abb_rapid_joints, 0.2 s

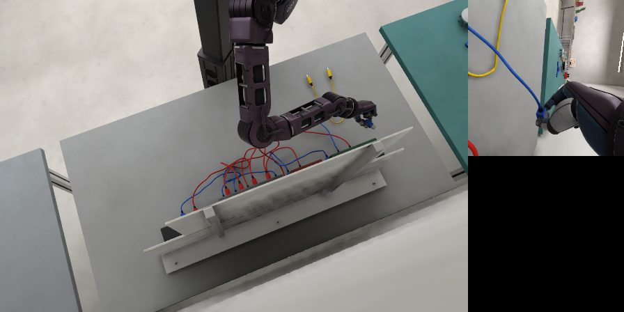R joints 32 47 -68 109 10 -33 -13, 487 -97 950, 69 -15 -71, 21 98 -1, 4, tips 12 28 105, 13 50 106, 5 37 53, -8 34 48, -18 34 43. Torso joints 826. Base. Camera 337 -712 2058, -16 26 -95, 87 48 -2
MoveAbsJ [32.4,47.1,-68.2,109.3,10.4,-33.4,-12.9], vmax, fine, tool0;
g_MoveTo 3.6;
Set_thumb [12.2,27.5,104.6];
Set_index [13.0,50.3,105.8];
Set_middle [5.4,37.2,53.4];
Set_ring [-8.1,34.3,48.3];
Set_little [-17.9,34.1,43.1];
Set_torso [825.5];
Set_base [0.0,0.0,0.0];

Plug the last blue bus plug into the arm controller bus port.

MoveAbsJ [23.9,52.7,-59.4,122.1,2.9,-46.3,-2.9], vmax, fine, tool0;
g_MoveTo 0.0;
Set_thumb [16.1,53.6,93.1];
Set_index [18.1,24.4,93.4];
Set_middle [5.4,38.1,52.1];
Set_ring [-8.1,34.5,48.2];
Set_little [-17.9,35.0,43.2];
Set_base [0.2,-0.2,0.0];
